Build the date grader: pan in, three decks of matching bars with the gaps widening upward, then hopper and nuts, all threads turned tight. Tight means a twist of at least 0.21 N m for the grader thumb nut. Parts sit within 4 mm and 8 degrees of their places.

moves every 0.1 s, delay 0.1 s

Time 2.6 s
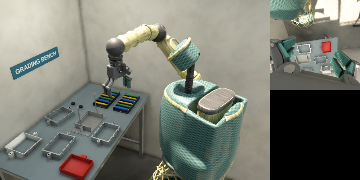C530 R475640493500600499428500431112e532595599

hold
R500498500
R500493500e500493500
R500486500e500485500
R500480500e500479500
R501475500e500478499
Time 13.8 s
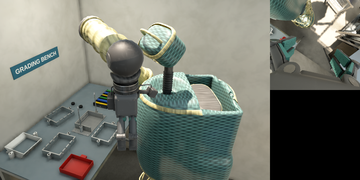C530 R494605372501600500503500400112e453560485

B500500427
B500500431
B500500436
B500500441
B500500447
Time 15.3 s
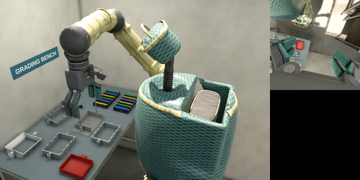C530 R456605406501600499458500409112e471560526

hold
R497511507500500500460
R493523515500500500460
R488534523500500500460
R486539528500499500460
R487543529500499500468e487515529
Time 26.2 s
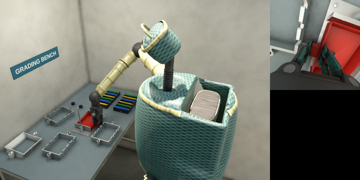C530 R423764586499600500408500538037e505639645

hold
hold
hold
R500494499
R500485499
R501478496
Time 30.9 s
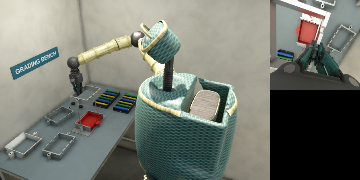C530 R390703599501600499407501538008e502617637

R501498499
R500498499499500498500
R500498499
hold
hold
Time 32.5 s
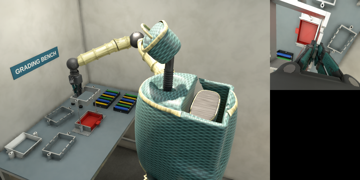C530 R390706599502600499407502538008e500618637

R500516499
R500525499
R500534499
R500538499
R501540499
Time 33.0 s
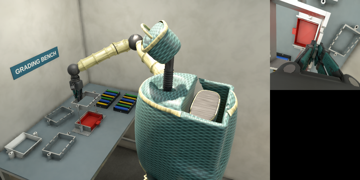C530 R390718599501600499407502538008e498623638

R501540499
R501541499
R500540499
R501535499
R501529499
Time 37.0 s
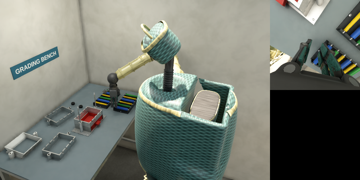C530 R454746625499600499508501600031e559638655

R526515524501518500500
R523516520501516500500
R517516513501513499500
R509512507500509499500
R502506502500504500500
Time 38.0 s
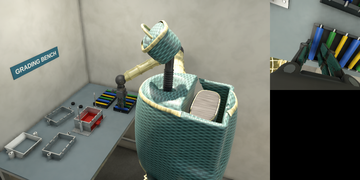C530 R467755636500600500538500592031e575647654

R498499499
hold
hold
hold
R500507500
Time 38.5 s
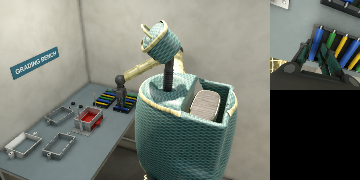C530 R466755636500600500538500593031e575647654

R499513500
R499514500
R500511499
R501508499
R500504500501500500485
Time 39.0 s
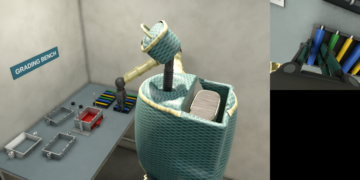C530 R466761636500600500538500593031e571647655

R499502500
hold
R500501499
hold
R501501499500500500494
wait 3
R500489499
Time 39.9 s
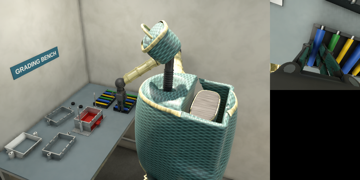C530 R466762636500600501538500593021e571647655

R499478498499500500500
R492471489497500501500
R485472478496500501500
R477475469495500502500
R472479463493500502500
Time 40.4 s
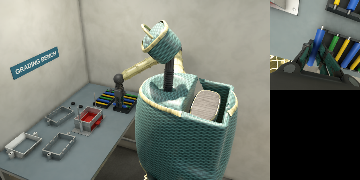C530 R461750630498600496538504592021e572644654

R470481459493500503500e470487500
R468483458493500503500e468490500
R467486458493500503500
R465489459492500503500
R463492460492500503500
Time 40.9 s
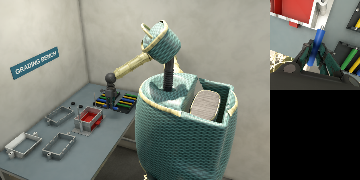C530 R445741609494599484537517591021e555637655

R461495462492500503500
R458497464493500504500
R456499467493500504500
R454499471493500504500
R453499474493500503500
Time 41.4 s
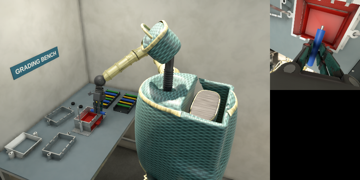C530 R423740590489595471536531588021e532633652

R453499478493500503500
R457501482494500503500
R468504488495501503500
R480507493497501503500
R491506498498500502500
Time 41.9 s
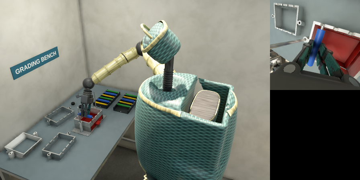C530 R402741581485591462535541584021e512637647

hold
hold
hold
R500500499
hold
hold
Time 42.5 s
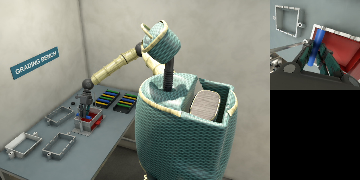C530 R400742580484590461534543584021e511639647

R501500500
hold
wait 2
R499505499
R499511499
R500514499
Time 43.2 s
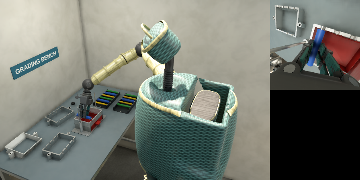C530 R400743581484590461534543584021e510639647

R500513499
R500511498
R500511499
R500506499
hold
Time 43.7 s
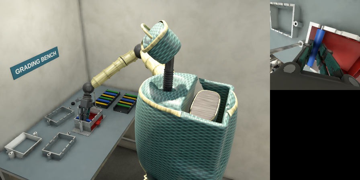C530 R400749580484590460534543584021e508642647

hold
R500501500500500500510
R500500500500500500505
hold
hold
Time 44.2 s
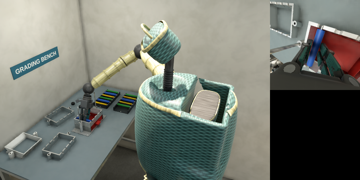C530 R400750580484590460534543584026e508643647

hold
hold
R501494502
R503484506
R500477512501500500500
R493477519503500499500
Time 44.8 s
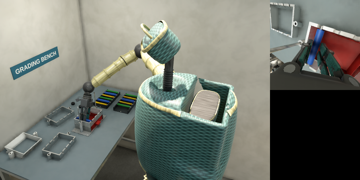C530 R400748581484590460534543584026e510641647

R484480528504500498500e498494498
R476484536505500498500
R475489543506500498505
R478493547507500497500
R487499549507500497500
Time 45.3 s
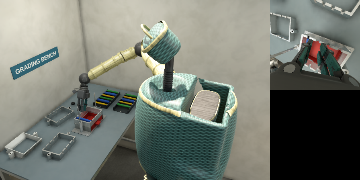C530 R394738595486593466535537586026e509638646

R498506549507500498500
R511512549507500498500
R522515546507500498500
R528516543507501498500
R531516539506500498500
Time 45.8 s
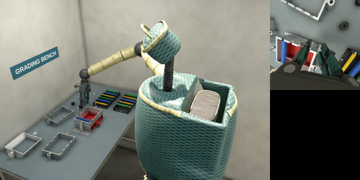C530 R394741624491597478536523590031e511638647

R532514539506500497500
R532513540507500497500
R531511541507500497500
R531510541507500497500
R529509541506500497500
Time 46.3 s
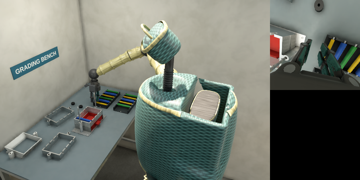C530 R411749646495599490537511592031e523639651

R526509539506500498500
R520509532505500498500
R514510521504500498500
R507509511
hold
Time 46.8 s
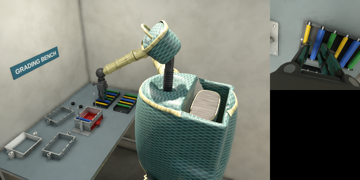C530 R424754664499600499537502593031e531641653

hold
R500499499501500500500
R500499499
hold
R499503499
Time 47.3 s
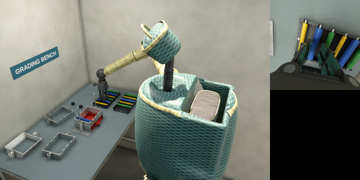C530 R424755666500600500538500593031e531641653

R499510498
R499514498
R499513499
R500509499
R500505499
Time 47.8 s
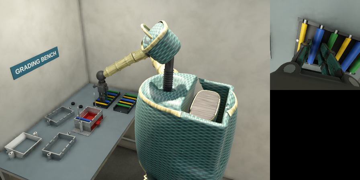C530 R424760665500600500538500593031e529643653

R500503499500500501485
hold
hold
hold
hold
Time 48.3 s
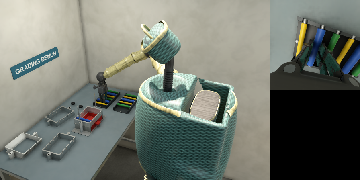C530 R424762665499600500538501593021e528644653

R500500500500500500495
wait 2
R500489500
R499478499501500499500
R494472492503500499500
R487474483504500498500
R478476474505500498500e479486493
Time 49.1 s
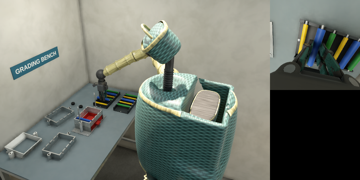C530 R424757665499600500538500593021e529640653

R473478467506500497500
R470480464507500497500
R469481462507500497500
R469484462507500497500
R468486462507500497500
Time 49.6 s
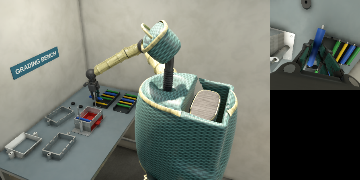C530 R409744648504599512537487592021e514631647

R469488462507500497500
R472489460507500498500
R481492457507500498500
R494494455507500498500
R512497458507500497500
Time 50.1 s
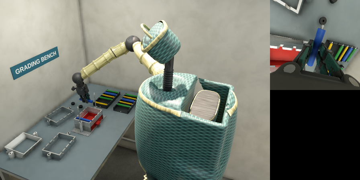C530 R394739626510596525536473589021e492623634

R528500463507500497500e495487492
R535503470506500497500
R535505477505500497500
R526508484504500498500
R516509491503500498500
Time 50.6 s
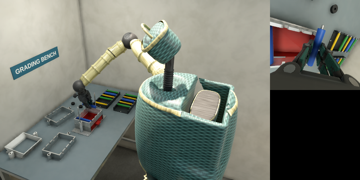C530 R407739608514592537534461585021e488616630

R507506496
hold
hold
hold
hold
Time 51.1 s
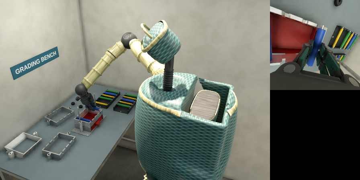C530 R411742606515591539534458584021e487616629

hold
R500506498
R500513497
R500515498
R500514500
R501512500500500501500
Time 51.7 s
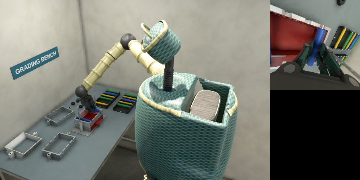C530 R411746605516591539534458584021e485619629

R501510499
R500506500
hold
hold
hold
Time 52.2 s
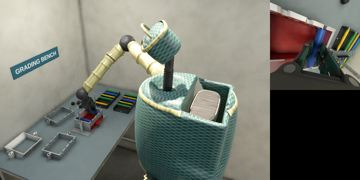C530 R411750605515591539534458584021e484621629

R500500500500500500510
R500499499500500500505
hold
R500499500
hold
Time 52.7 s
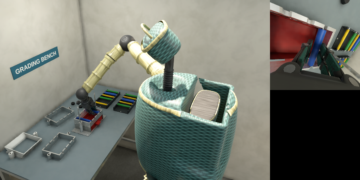C530 R411750605515591539534458584026e484621629

hold
hold
R500499499
R499495497
R498488494
R499482492
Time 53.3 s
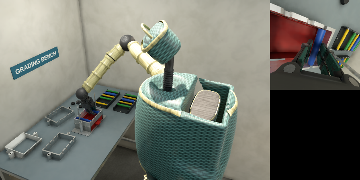C530 R410749604515591539534458584026e484620628

R503480492499500500500
R514483496498500501500
R528488502496500501500
R539492508495500502505
R548495514494500502500e555500529
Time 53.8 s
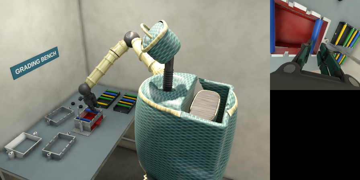C530 R418741603513593535534462586026e491615631

R551498519494500502500e563505531
R550502525494500502500e567510530
R545506531493501502500
R540508536493501501500
R536510540494500502500
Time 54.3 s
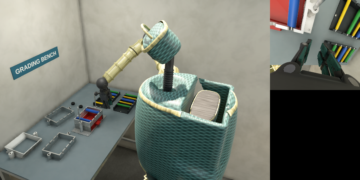C530 R444741616509597524536474589031e525618646

R533511542494500502500
R531511544494500502500
R529512546494500502500
R528512546494500502500e556532505
R528510546494500502500e553532502
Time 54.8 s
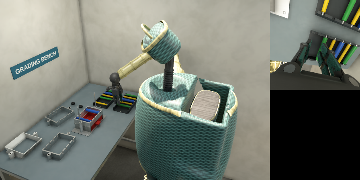C530 R461747640504599513537487592031e560631653

R528510544494501502500e550532500
R525508540495501502500e540530498
R522509534496500501500
R517509528497500501500
R513508521498500501500
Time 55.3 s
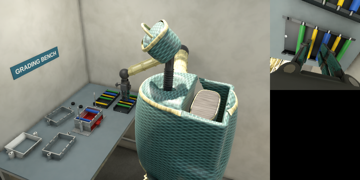C530 R475752662501600502538498593031e584647652

R509507513499500501500
R505505507499500501500
hold
hold
hold
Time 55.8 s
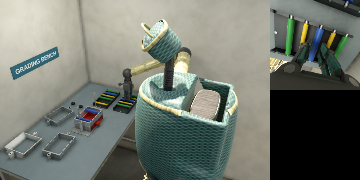C530 R479755667499600499538501592031e590652651

hold
hold
R499499499
R499499499
hold
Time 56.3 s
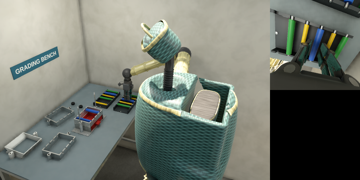C530 R478755667499600500538500593031e590651651

hold
R500506500
R500512500
R500513500
R500511499
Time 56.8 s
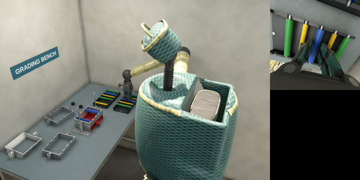C530 R478758667499600500538501592031e588651652

R500507499
R500504499500500500485
R500502500
R501501500
hold
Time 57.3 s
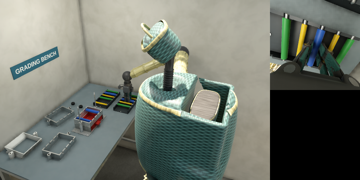C530 R478762667499600500538501593021e586650652

hold
R500500499500500500495
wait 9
R500491499
R499481498
R496477494
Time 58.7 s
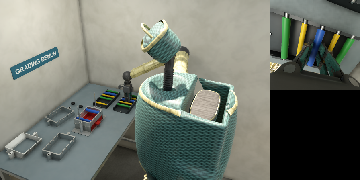C530 R479761667499600500538501593021e587650652

R492478486
R484481475
R477481465
R474482458
R474484455
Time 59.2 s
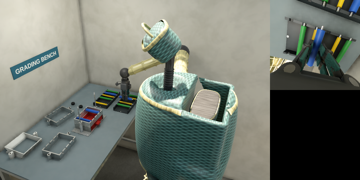C530 R472750658499600500538500592021e584646652

R474485454500500500500
R473486454
R473488455
R474490456
R475491457
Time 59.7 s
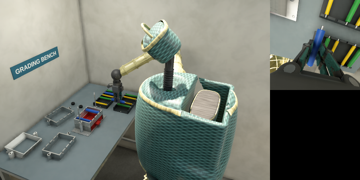C530 R458742634500600501538500593021e565633653

R474493457e458483495
R471493456e455484493
R468494456e451485491
R465495459
R463497464
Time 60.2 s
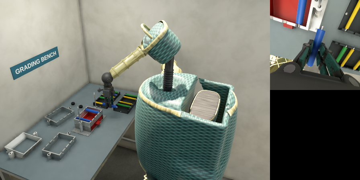C530 R442739610500600500538500593021e541623650

R458498468
R455499472
R454499476
R455500479
R459501483
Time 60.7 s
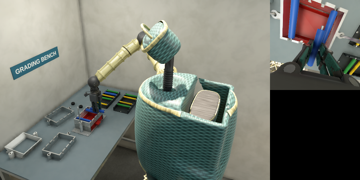C530 R420738594500600499538500593021e512618642

R466503488
R476505493
R485507496501500501500
R493504498
hold
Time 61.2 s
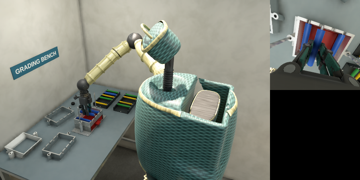C530 R404741588500600500538500593021e496619635

hold
hold
hold
hold
R500500500
R500500501
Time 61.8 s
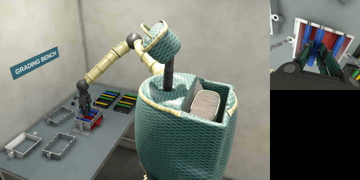C530 R404741587499600500538500593021e495619635

hold
hold
hold
R500506500
R500513501
